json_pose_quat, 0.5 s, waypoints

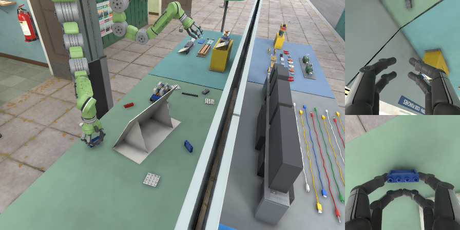R 521 -473 37, 0 0 -100, 11 99 0, 56, tips 18 -35 146, 18 38 146, -18 5 138, -18 -5 138. L 563 495 396, 63 39 -67, -77 43 -47, 26, tips 19 21 146, 18 -21 146, -18 -21 147, -18 21 146. Base. Camera 1310 -932 880, -43 66 -61, 82 58 5
{"right": {"position": [0.521, -0.473, 0.037], "rotation": [0.000, -0.054, -0.999, -0.002], "gripper": 0.056, "thumb": [0.018, -0.035, 0.146], "index": [0.018, 0.038, 0.146], "middle": [-0.018, 0.005, 0.138], "ring": [-0.018, -0.005, 0.138]}, "left": {"position": [0.563, 0.495, 0.396], "rotation": [0.405, -0.533, 0.743, -0.027], "gripper": 0.026, "thumb": [0.019, 0.021, 0.146], "index": [0.018, -0.021, 0.146], "middle": [-0.018, -0.021, 0.147], "ring": [-0.018, 0.021, 0.146]}, "base": [0.000, 0.000, 0.000]}

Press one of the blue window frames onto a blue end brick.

{"right": {"position": [0.521, -0.473, 0.090], "gripper": 0.041, "thumb": [0.018, 0.005, 0.131], "index": [0.018, -0.018, 0.121], "middle": [-0.018, -0.015, 0.126], "ring": [-0.018, 0.015, 0.126]}, "left": {"position": [0.562, 0.496, 0.396], "rotation": [0.405, -0.533, 0.742, -0.027], "index": [0.018, -0.021, 0.147]}}
